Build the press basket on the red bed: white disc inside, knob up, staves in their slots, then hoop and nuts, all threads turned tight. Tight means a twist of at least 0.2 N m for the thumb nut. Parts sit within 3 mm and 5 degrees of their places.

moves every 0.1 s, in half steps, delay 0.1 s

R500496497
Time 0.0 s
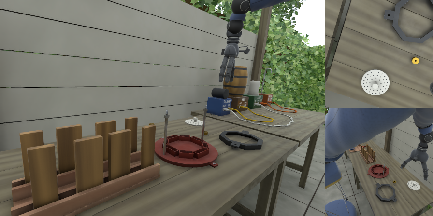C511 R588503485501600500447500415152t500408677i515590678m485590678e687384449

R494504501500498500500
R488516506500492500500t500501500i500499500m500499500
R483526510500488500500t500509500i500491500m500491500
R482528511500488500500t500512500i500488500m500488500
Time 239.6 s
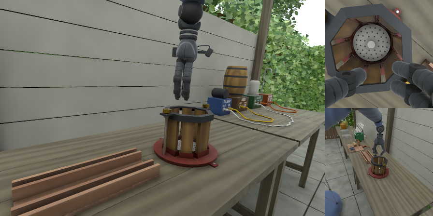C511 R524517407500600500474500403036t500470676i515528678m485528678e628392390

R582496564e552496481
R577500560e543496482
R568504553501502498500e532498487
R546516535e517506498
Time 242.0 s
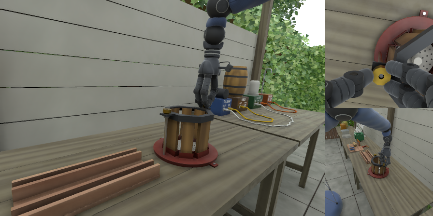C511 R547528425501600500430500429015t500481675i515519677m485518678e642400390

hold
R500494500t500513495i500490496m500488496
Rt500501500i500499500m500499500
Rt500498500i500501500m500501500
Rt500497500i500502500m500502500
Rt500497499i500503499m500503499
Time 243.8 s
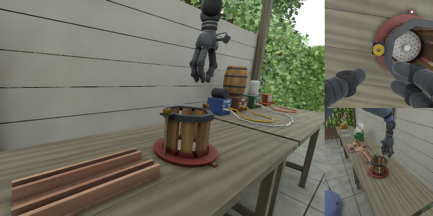C511 R543502428501600500429500429037t500470676i515529678m485529678e638385382

hold
hold
hold
hold
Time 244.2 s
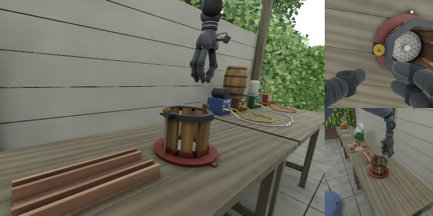C511 R543502428501600500429500429037t500470676i515529678m485529678e638385382

hold
hold
hold
hold
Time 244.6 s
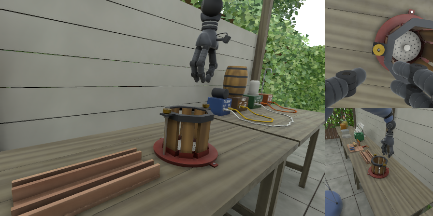C511 R543502428501600500429500429037t500470676i515529678m485529678e638385382

hold
hold
hold
hold
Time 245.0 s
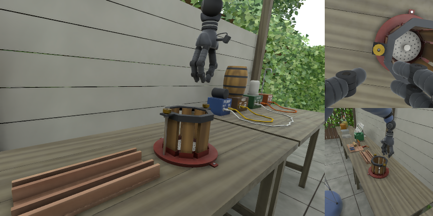C511 R543502428501600500429500429037t500470676i515529678m485529678e638385382

done
